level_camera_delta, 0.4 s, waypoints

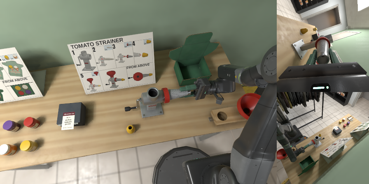R 188 694 320, -99 -1 -17, -3 -97 23, 40. Base. Camera 844, -3 90 42, 100 3 0

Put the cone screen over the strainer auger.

R497500500403499484460 B500500500
